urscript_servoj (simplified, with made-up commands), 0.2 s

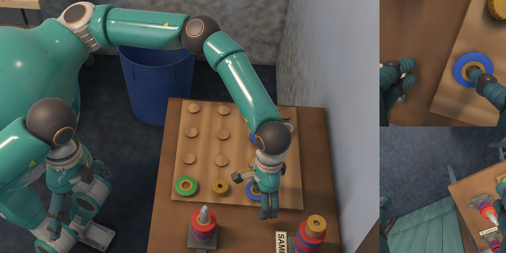R joints 154 80 -83 110 129 -105 -22, 393 -194 299, 0 0 -100, 0 100 0, 126, tips 0 -75 146, 12 74 147, -12 74 147. L joints 131 41 -108 57 -60 73 165, 664 107 51, 4 -5 -100, -62 78 -7, 66, tips 0 42 146, 12 -41 147, -12 -41 147. Torso joints 359. Base. Camera 768 -486 1089, -28 54 -79, 88 47 1
right: servoj([2.6857, 1.3992, -1.4530, 1.9275, 2.2473, -1.8337, -0.3898])
right: rq_move(0)
right: set_thumb([0.000, -0.075, 0.146])
right: set_index([0.012, 0.074, 0.147])
right: set_middle([-0.012, 0.074, 0.147])
left: servoj([2.2824, 0.7124, -1.8855, 0.9863, -1.0428, 1.2800, 2.8807])
left: rq_move(122)
left: set_thumb([0.000, 0.042, 0.146])
left: set_index([0.012, -0.041, 0.147])
left: set_middle([-0.012, -0.041, 0.147])
set_torso([0.359])
set_base([0.000, 0.000, 0.0000])

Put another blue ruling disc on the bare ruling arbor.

left: servoj([2.3178, 0.7735, -1.8983, 1.0807, -1.0458, 1.3007, 2.9185])
